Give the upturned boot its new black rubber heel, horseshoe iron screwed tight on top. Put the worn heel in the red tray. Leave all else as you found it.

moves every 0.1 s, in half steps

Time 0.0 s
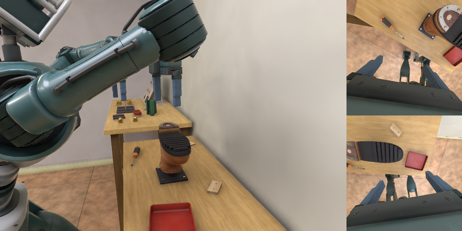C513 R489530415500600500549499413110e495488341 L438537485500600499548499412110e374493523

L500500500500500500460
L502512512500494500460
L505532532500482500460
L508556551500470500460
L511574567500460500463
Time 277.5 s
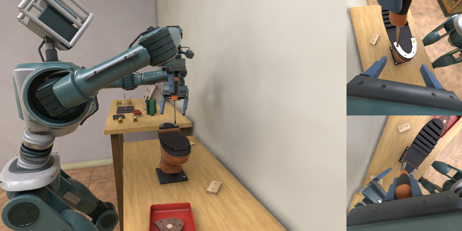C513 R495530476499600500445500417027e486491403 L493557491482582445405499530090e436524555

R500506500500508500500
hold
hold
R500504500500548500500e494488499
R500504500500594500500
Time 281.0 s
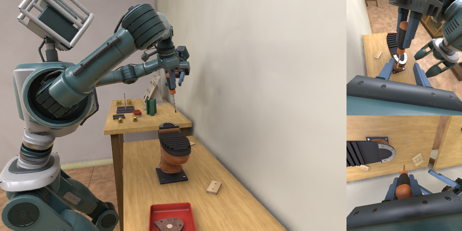C513 R493525486512592537464469588027e479480392 L495526501476562425405500530050e437515553

R495498519527558518500
R495500519529556520500
R495500519530554522500
R495500517526546522500
R494500513521538519500
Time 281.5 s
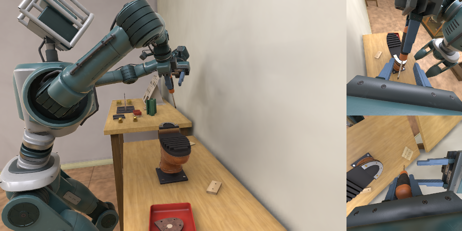C513 R491525491516584552513446583027e477479387 L494526501476562425405500530050e437515553

R497500509514526512500
R499500504509516507500
hold
R500500500500502502500
hold
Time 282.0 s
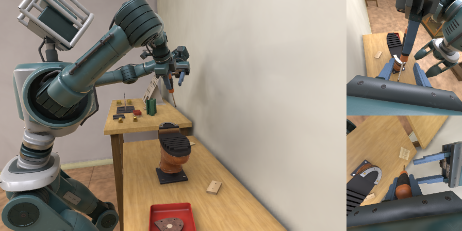C513 R491525492518582555524443578027e476479386 L495526501476562425405500530050e437515553

hold
L492516477498500500495
L487528457498500500490
L487532455
L491522469
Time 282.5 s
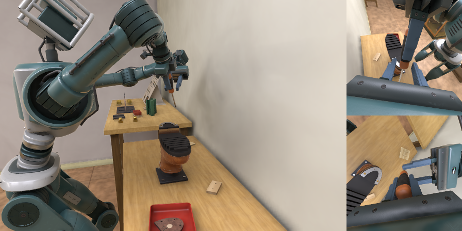C513 R491525492517582555524443578027e476479387 L492531494476561425405500530040e437519554

L494512485
hold
hold
L500500500500500500460
hold
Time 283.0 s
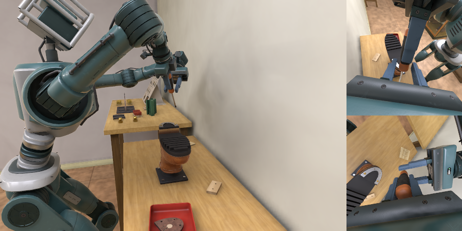C513 R491525492517582555524443578027e476479387 L492532493476561425405500530034e436520555

hold
hold
hold
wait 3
R500500500502500500523
hold
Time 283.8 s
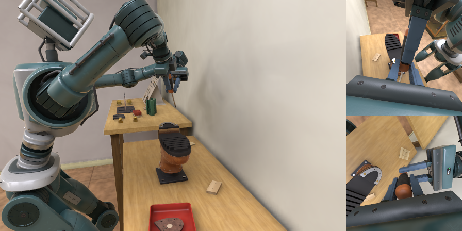C513 R491525492518582555524442578035e476479386 L492532493476561425405500530025e436520555

R500500500500500500500
hold
hold
hold
R497492494
R494476485
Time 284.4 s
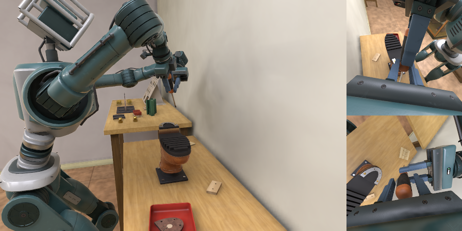C513 R491525492517582555524442578050e476479386 L492532493476561425405500530025e436520555

R491456471
R485436458
R484430452e471488460
R485434456
R495454454500504500500 L493506505501506492500
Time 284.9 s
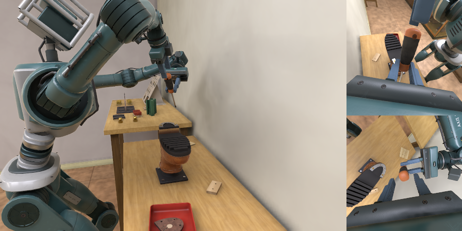C513 R488510481518582555524442578050e470477377 L492532493476561425405500530025e436520555

R512478446500510500500 L480518511501516480500
R529496427498518500500 L463532520503528465500
R540502407498524500500 L447542524503538453500
R541500402500526502500 L442548527504546449500
R537500413500524500500e473528445 L440552530506550450500
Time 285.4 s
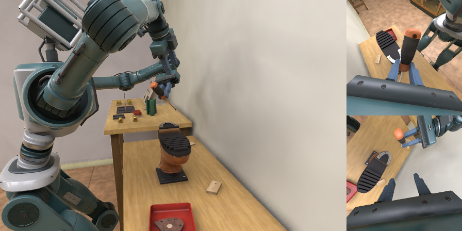C513 R495507461526582551537442573050e465484362 L481540498479571433421528554025e429526565

R528502435500518500500 L442554529507550452500
R518502459500512500500 L442556531507552452500
R509502478 L446558529507554454500
L448560528509556456500
L447562526510558458500
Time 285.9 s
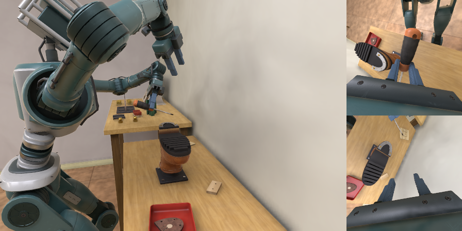C513 R499507451531582549543442569050e462487356 L466556505483583447472547584025e417533574

L449562526510558462500
L451564526511560464500
L455566525511562466500
L459568523511562468500
L461570522513564470500
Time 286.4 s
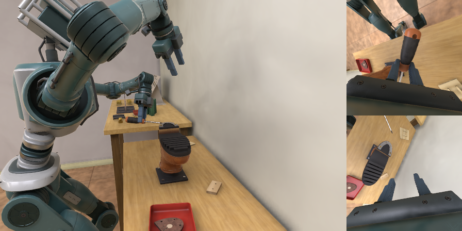C513 R499507451531582549543442569050e462487356 L454573511488593464534538586025e406540580

L463572522514564473500
L467574521514564475500
L473576518515566477500
L476578516515568479500
L480578515518568483500e490514500
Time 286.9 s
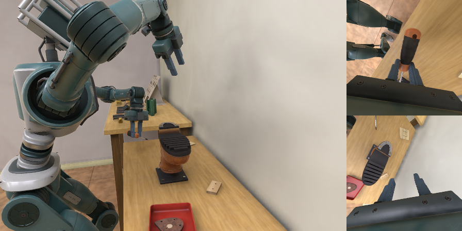C513 R499507451531582549543442569050e462487356 L446592516494598482584515553025e399546581

L484580513518566485500
L489574510516562487500
L495564507515554492500
L499552504511540494500
L500546502508524497500
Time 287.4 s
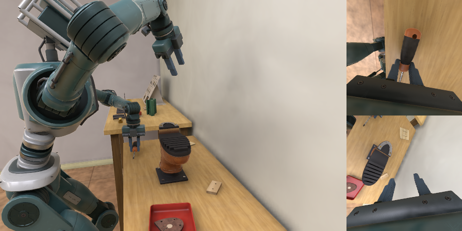C513 R499507451531582549543442569050e462487356 L443611519498600498600502506025e399550580

L500540502504514497500
L500528500
L500518500
L500512500
hold
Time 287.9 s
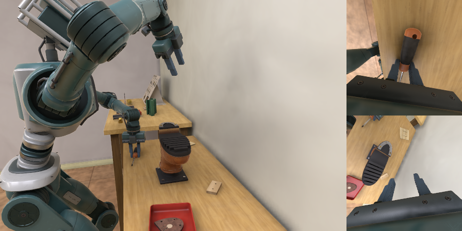C513 R499507451531582549543442569050e462487356 L443617519499600499600501499025e399552579

L500504500
hold
hold
L500504500500498500520
hold
L500502500500500500500
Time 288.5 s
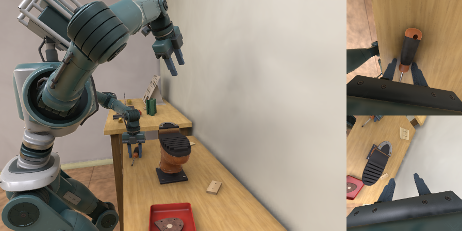C513 R499507451531582549543442569050e462487356 L443618519499600499600501500039e399553578

R500498500
hold
hold
L500494500
L500482500
L500464500
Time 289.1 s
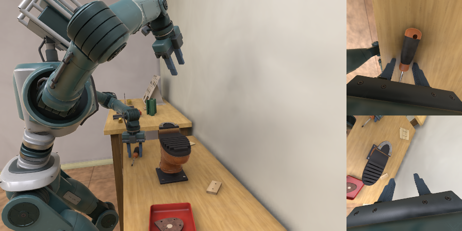C513 R499507451531582549543442569050e462487356 L443617519499600499600501500045e399552579

L500448500
L500434500500500500515
L500422500
L498414500
L498412500
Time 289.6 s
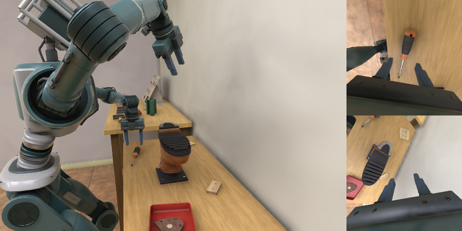C513 R499507451531582549543442569050e462487356 L443599519500600499600500500060e401545581

L500430500
L500456498
L500480498
hold
hold
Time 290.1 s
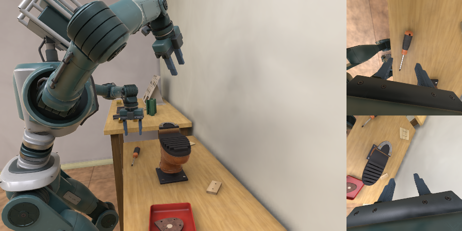C513 R499507451531582549543442569050e462487356 L443588519500600500600500500060e402541581

hold
hold
hold
hold
hold
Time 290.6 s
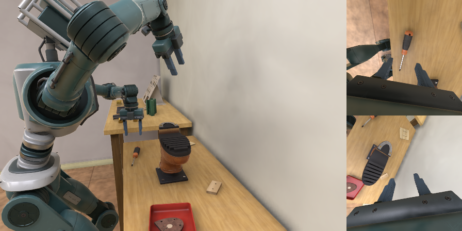C513 R499507451531582549543442569050e462487356 L443588519500600500600500500060e402541581

hold
hold
hold
hold
hold
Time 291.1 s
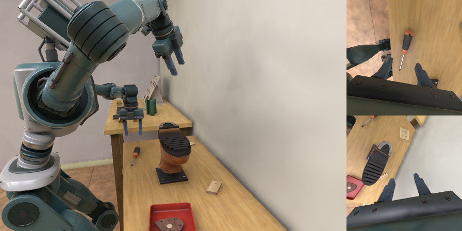C513 R499507451531582549543442569050e462487356 L443588519500600500600500500060e402541581

done
